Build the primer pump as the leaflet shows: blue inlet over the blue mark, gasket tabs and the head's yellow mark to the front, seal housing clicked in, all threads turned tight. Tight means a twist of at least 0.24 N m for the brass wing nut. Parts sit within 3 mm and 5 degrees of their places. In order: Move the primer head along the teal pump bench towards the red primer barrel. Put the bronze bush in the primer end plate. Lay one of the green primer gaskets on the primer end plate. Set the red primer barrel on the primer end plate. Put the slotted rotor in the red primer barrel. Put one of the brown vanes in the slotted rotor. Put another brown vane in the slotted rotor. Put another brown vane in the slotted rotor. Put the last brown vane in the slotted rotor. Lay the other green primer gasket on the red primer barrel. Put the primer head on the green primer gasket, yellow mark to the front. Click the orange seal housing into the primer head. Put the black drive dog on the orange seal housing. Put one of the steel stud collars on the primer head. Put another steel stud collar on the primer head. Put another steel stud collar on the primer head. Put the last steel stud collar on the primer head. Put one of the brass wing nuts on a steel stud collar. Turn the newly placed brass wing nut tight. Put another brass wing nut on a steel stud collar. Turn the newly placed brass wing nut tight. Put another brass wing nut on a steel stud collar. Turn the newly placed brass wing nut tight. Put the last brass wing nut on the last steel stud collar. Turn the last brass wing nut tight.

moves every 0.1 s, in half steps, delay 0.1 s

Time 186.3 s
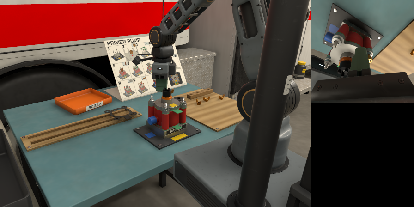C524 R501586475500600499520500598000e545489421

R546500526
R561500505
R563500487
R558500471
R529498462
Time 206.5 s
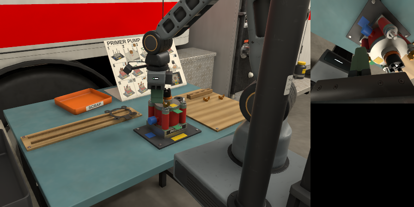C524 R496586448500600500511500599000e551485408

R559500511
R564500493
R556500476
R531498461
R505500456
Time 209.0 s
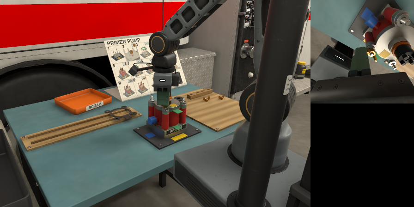C524 R499585443500600500511500599000e554484405

R496484502
hold
hold
hold
R512500505500496500516
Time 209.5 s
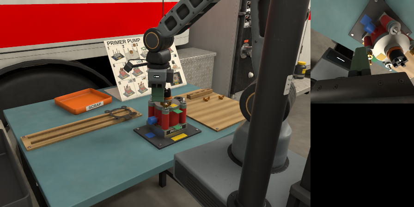C524 R497583445500600500511500599000e553484405

R527500510500492500500
R533500513500492500500
R529502512500492500500
R519504507
R506506504
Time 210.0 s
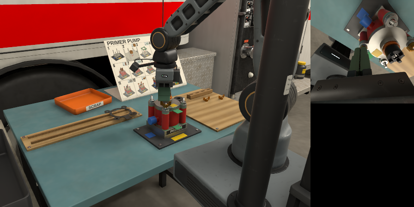C524 R503583447500600500505500600005e556484404

R500510500
R500512500
R500508500
hold
hold
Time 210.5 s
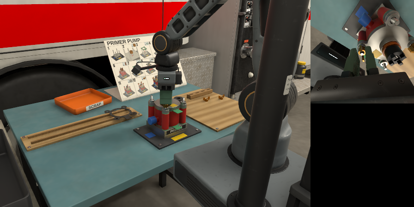C524 R503586447500600500504500600016e555484405

hold
R500500500500500500496
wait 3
R500500500500500500497
hold
R500500500500500500497
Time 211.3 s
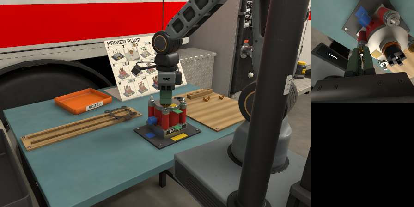C524 R503586447500600500504500600008e555484405

hold
hold
hold
R500500500500520500500
R500498500500556500506
R500500500498584500506
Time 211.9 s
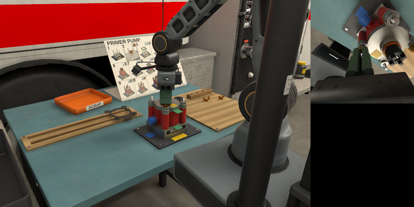C524 R503586447500600500509500600004e555484405

R500500500498594500500
R500500500500596500500
R500500500500596500500
R500500500500594500500
R500500500500596502500
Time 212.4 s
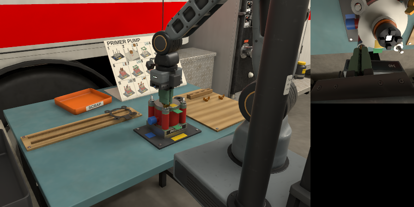C524 R503586447500600500579500562004e555484405

R500500500500594502500
R500500500498596500500
R500500500498576500500
R500500500500540500500
hold
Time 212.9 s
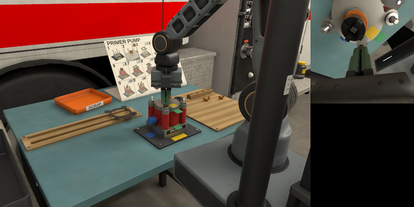C524 R504586447500600500599500487004e555484405

hold
hold
R500500500500504500512
hold
hold
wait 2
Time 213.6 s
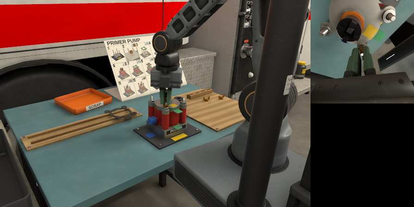C524 R503586447500600500598500482014e555484405

hold
R500494500
R500486500
R507472509500492500500
R518458531500478500500
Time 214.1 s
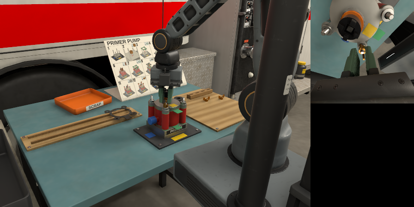C524 R504584447500600500598500481016e556484404

R534460555500458500500
R548478578500440500500
R557502590500432500500
R560520594500430500500
R558532594502430498500
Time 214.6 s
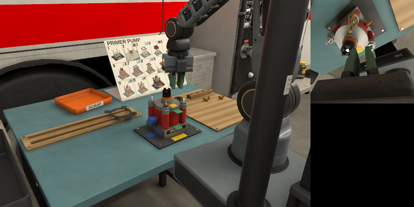C524 R515578465499600499596501527016e558484406

R555540592502430498500
R555546590502432500500
R557548588502432500500
R557548588502432498500
R555546590502432498500
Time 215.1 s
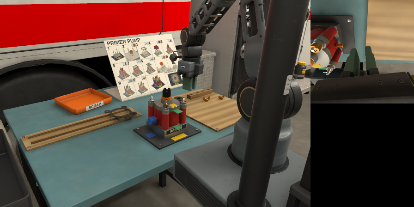C524 R529589488499600499562501578016e554488423

R555548590502432500500
R555548588502432500500
R555548588502432500500
R555546588502432500500
R555546588502434500500
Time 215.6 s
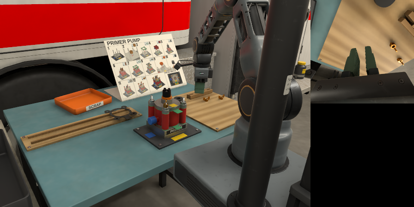C524 R543601511499600499505501600016e555498443

R553546584502436498500
R544540571502444498500
R532530554502458500500
R518516531502476500500
R509508513
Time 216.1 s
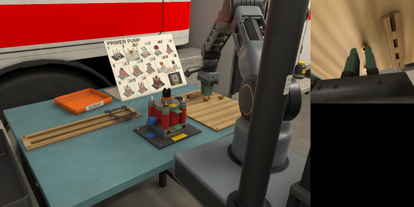C524 R555610529499600499459500591016e559512459

hold
hold
R498500500500500500500
R498508500
R498524500
R498528500500498500500
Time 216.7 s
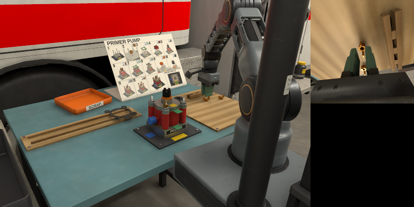C524 R555612530500600500457500590016e560514460

hold
R500502500
hold
hold
R500500500500500500484
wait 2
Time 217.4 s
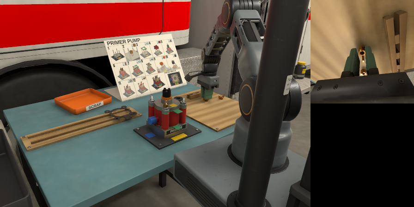C524 R555615530500600500456500590016e559516461

hold
hold
hold
R500498500
R500494500
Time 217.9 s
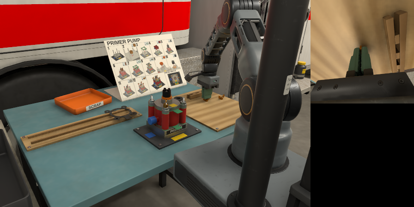C524 R555615530500600500456500590003e559516461

R495482488500504500500
R483464467500510500500
R469452442500516500500
R460450421500520500500
R455452409500522500500
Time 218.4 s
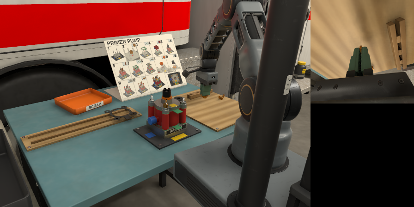C524 R551607522500600500464500593003e558508455

R452454403498524500500
R450456402498526500500
R450456402498526500500
R450454402498526502500
R450454402498526502500
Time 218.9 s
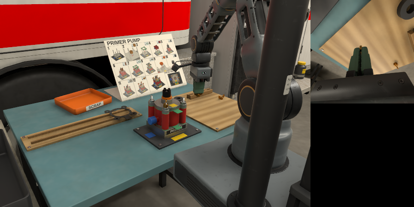C524 R538595496500600501486500599003e555493435

R450456404498526500500
R450456404498524500500
R450456404498524500500
R452458403498524500500
R457466415498522500500
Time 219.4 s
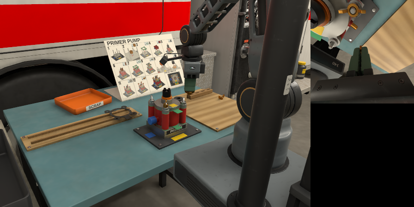C524 R525583471500600500508499600003e557485412

R467476434498518502500
R481488461498512502500
R491494483
hold
hold
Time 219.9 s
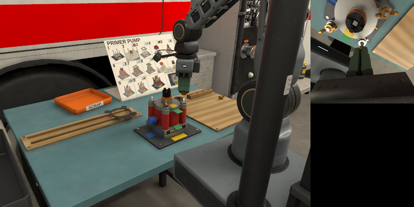C524 R519579459500600500520500598003e561483401

hold
R500508502
R500516500
R500518500
R500516500
R500518500
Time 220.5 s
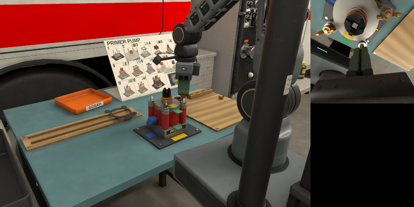C524 R519582459500600500519500598003e560483403

R500520500502506498500
R500512500500542498500
R500504502500582500500
R500504502500606500500
R500504502500608502500
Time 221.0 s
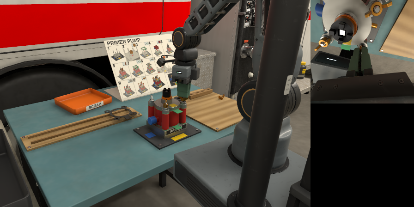C524 R519585459500600500555500584003e559484405

R500504502500610502500
R500504502500608500500
R500504502500610500500
R500504502500602502500
R500504502500566502500
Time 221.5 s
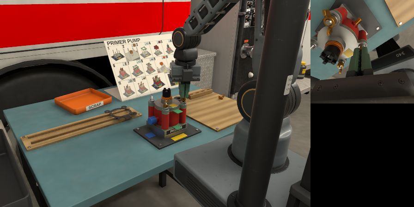C524 R519585459500600500600500501003e559484405

R500504502500526500500
hold
hold
R500504502500500500510
hold
hold
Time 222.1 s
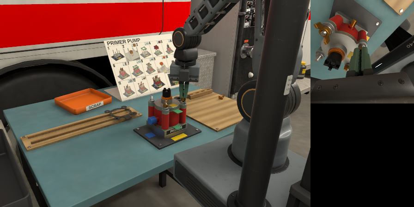C524 R519585459500600500598500481003e559484405

hold
R500498500
R500490498
R500484500
R500488500
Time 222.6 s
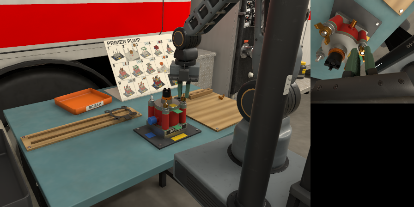C524 R519584459500600500598500481013e559484405

hold
hold
R500500500500500500487
hold
hold
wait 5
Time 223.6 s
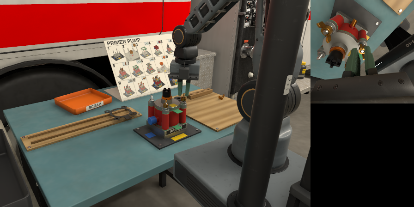C524 R519583459500600500598500481013e560484404

hold
hold
R504500502
R520500504
R537502507
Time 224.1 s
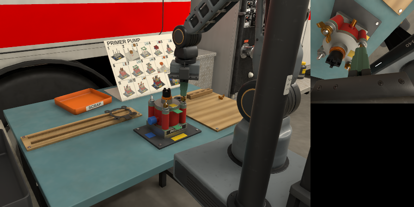C524 R520583459500600500598500481000e560484404

R530510502
R511518491
R496514478
R492504471
R481498463
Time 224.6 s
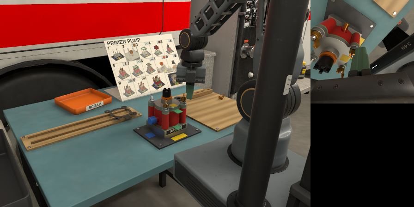C524 R525586458500600500598500481000e561483402

R469500464
R460500481
R458500503
R464500531
R480500552
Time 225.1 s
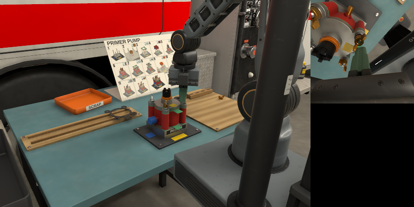C524 R517585452501600500598499481000e560483402

R501500562
R513500565
R532502548
R544500521
R544500493
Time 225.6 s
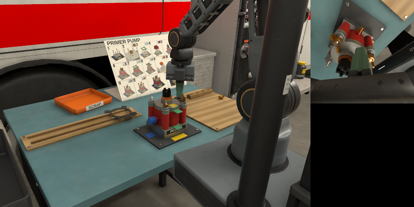C524 R518586466500600500598500481000e556485410

R536500469
R520498448
R501500438
R483502437
R464498455
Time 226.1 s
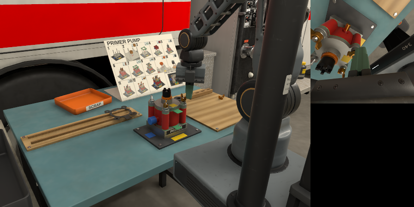C524 R524586458500600500598500481000e561483402

R457500483
R458500505
R466500533
R480500554
R503500564
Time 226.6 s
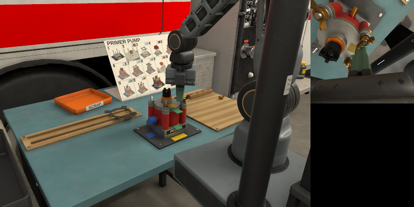C524 R515586454501600500598499481000e559484404

R515500567
R536502545
R543498517
R541498489
R533500465
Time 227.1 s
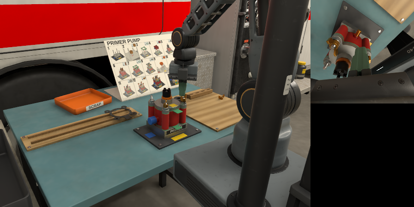C524 R520586466500600500598500481000e557484410

R516500447
R497500438
R483502437
R464498457
R455500487
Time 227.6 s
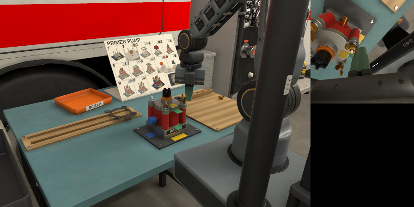C524 R523585454500600501598500481000e562483400

R457500511
R469500537
R486500555
R507500562
R517500567
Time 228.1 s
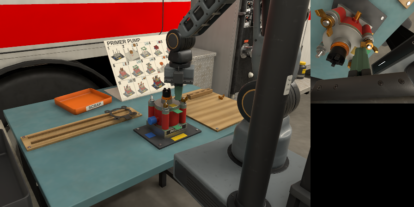C524 R515586457501600499598498481000e557484406

R536502543
R543498513
R541498485
R533500463
R514500443
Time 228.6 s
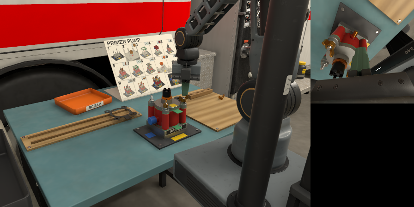C524 R523585465500600500598500481000e558484408

R493500436
R477502440
R463500461
R457500491
R457500515
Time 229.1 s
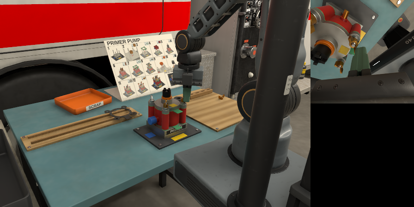C524 R520586452501600501598500481000e562483400

R469500541
R488500557
R511498561
R519498563
R519492533
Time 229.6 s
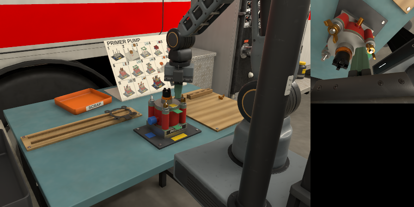C524 R515585462500600500598500481000e556484408

R509484509
R502486500
hold
R500500500
hold
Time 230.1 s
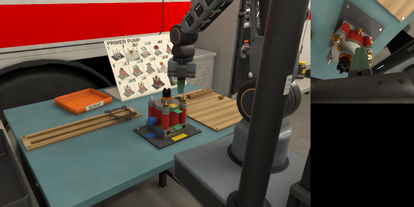C524 R518583466500600500598500481000e557484409

R500500498500500500516
R503500488500498500500
R506502475500496500500
R507502467500494500500
R508500469500492500500
R507502481
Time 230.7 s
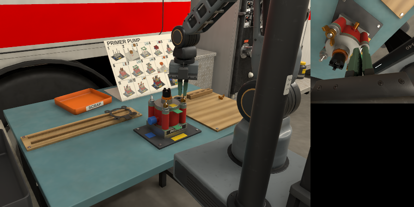C524 R519584461500600500599500485010e558484406

R502506494
R500510500
R500512500
hold
hold
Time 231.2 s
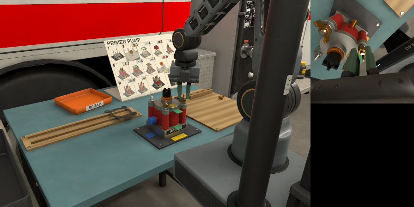C524 R519586459500600500599500486016e559484405

R500500500
hold
R500500500500500500496
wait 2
R500500500500500500497
hold
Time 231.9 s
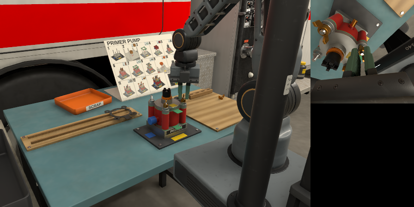C524 R519586459500600500599500486008e559484405

R500500500500500500497
hold
hold
R500500500500506500500
R500500500500538500497
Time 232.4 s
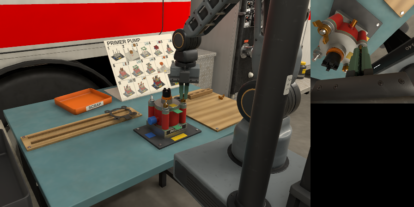C524 R519586459500600500599500486004e559484405

R500500500500572502500
R500500500500590502500
R500500500500594500506
R500500500498594500500
R500500500498594500500
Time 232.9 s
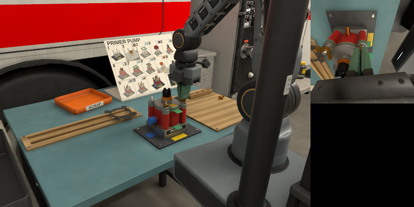C524 R519586459500600500568500426003e559484405

R500500500500594502500
R500500500500594502500
R500500500500594502500
R500500500498588502500
R500500500500558502500
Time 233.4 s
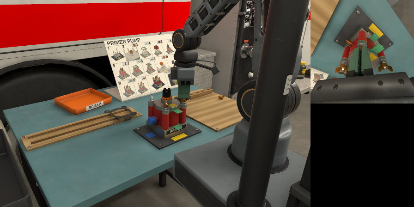C524 R519586459500600500490500400004e559484405

hold
hold
hold
R500500500500504500512
hold
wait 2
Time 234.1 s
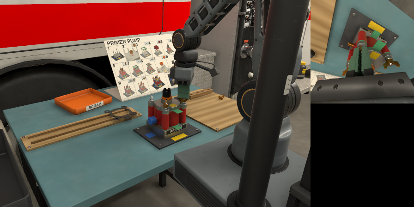C524 R519586459500600500474500403004e559484405

hold
hold
R500494500
R500486500
R511484515500496500500
